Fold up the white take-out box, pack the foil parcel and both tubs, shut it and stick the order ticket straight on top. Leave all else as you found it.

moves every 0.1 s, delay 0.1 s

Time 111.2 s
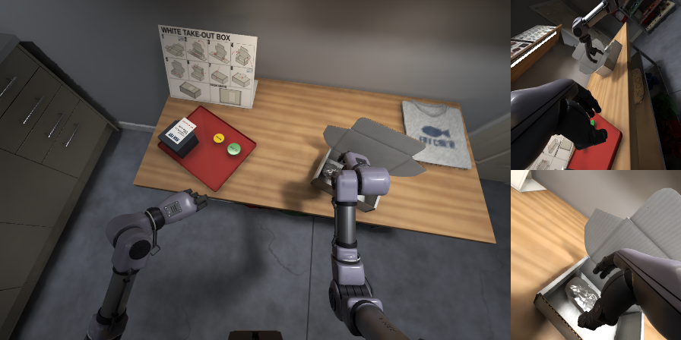C569 R581672318500600500529500596078t515500624i525593626m505593625r489540566l473538560e562652220 L451667287514589543409529470031t515476624i522431625m505430625r489460566l473462559e408641182 E500569

B516556570
R497501500 B517558571
B517558571
B515553566
B513546559
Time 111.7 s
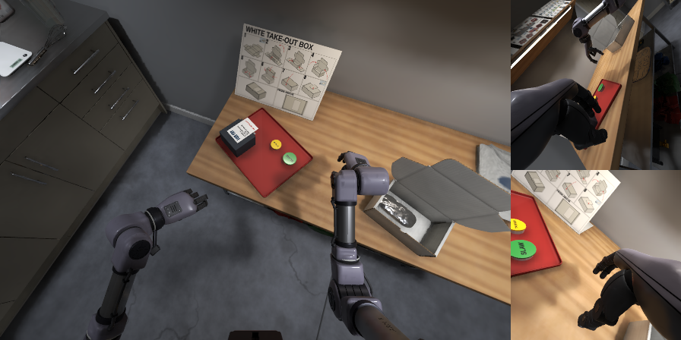C569 R581672318500600500530500596078t515500624i525593626m505593625r489540566l473538560e562652220 L451667287514589543409529470031t515476624i522431625m505430625r489460566l473462559e408641182 E500569

B510535545
B507524530
B503510512
hold
hold
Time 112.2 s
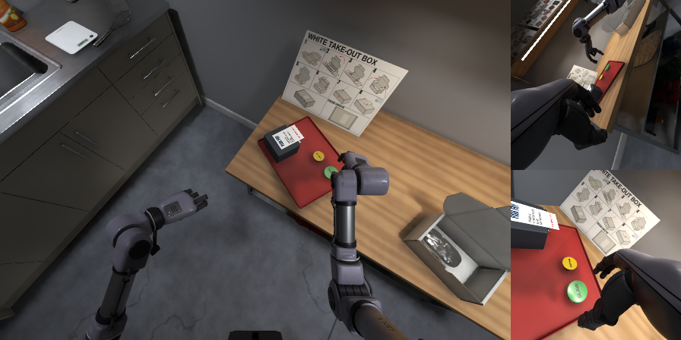C569 R580672318500600500530500596078t515500624i525593626m505593625r489540566l473538560e563652220 L451666287514589543409529471031t515476624i522431625m505430625r489460566l473462559e408641182 E500569

hold
hold
hold
hold
R499509508
